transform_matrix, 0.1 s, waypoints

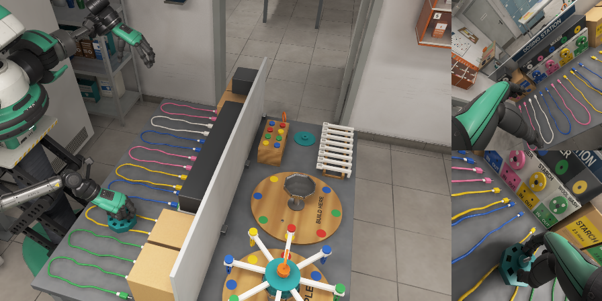R 492 -173 31, 1 0 -100, 97 26 1, 37, tips 15 21 125, 24 73 125, 6 73 125, -10 40 66, -22 39 60. L 399 254 355, 0 0 -100, -100 0 0, 96, tips 15 12 123, 21 -106 124, 4 -106 125, -13 -107 122, -28 -104 102. Base. Camera 1040 -792 1023, -20 70 -68, 96 27 -1
right matrix: -0.255 0.967 0.011 0.492 0.967 0.256 -0.004 -0.173 -0.007 0.010 -1.000 0.031; gripper: 0.037; thumb: 0.015 0.021 0.125; index: 0.024 0.073 0.125; middle: 0.006 0.073 0.125; ring: -0.010 0.040 0.066; little: -0.022 0.039 0.060
left matrix: 0.000 -1.000 0.000 0.399 -1.000 0.000 -0.001 0.254 0.001 0.000 -1.000 0.355; gripper: 0.096; thumb: 0.015 0.012 0.123; index: 0.021 -0.106 0.124; middle: 0.004 -0.106 0.125; ring: -0.013 -0.107 0.122; little: -0.028 -0.104 0.102
base: 0.000 0.000 0.000

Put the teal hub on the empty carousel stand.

right matrix: -0.247 0.969 0.005 0.492 0.969 0.247 -0.007 -0.173 -0.008 0.003 -1.000 0.031; gripper: 0.029; thumb: 0.015 0.027 0.124; index: 0.024 0.069 0.125; middle: 0.006 0.069 0.125; ring: -0.010 0.040 0.067; little: -0.021 0.040 0.059
